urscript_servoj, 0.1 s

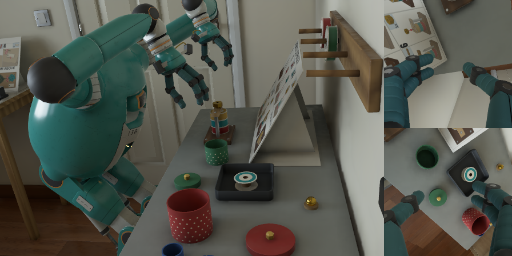R joints 127 96 -58 135 -77 93 -80, 429 -240 972, 38 1 -92, 80 -50 33, 71, tips 0 -45 145, 12 44 147, -12 43 147. L joints 127 78 -54 133 -78 96 -116, 424 148 970, 35 -9 -93, -86 36 -36, 43, tips 0 31 145, 12 -29 146, -12 -29 146. Torso joints 313. Base. Camera 735 -1157 1287, -30 88 -38, 95 27 -12
servoj([2.2123, 1.6821, -1.0097, 2.3538, -1.3471, 1.6288, -1.3954]) # right
rq_move(111) # right
set_thumb([0.000, -0.045, 0.145]) # right
set_index([0.012, 0.044, 0.147]) # right
set_middle([-0.012, 0.043, 0.147]) # right
servoj([2.2117, 1.3696, -0.9446, 2.3214, -1.3603, 1.6689, -2.0253]) # left
rq_move(167) # left
set_thumb([0.000, 0.031, 0.145]) # left
set_index([0.012, -0.029, 0.146]) # left
set_middle([-0.012, -0.029, 0.146]) # left
set_torso([0.313])
set_base([0.000, 0.000, 0.0000])

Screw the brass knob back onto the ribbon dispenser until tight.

servoj([2.2145, 1.6808, -1.0088, 2.3522, -1.3458, 1.6324, -1.3952]) # right
rq_move(110) # right
set_index([0.012, 0.043, 0.147]) # right
servoj([2.2091, 1.4121, -0.9305, 2.3381, -1.3579, 1.6671, -2.0406]) # left
set_index([0.012, -0.030, 0.146]) # left
set_torso([0.312])
set_base([0.000, 0.000, -0.0002])
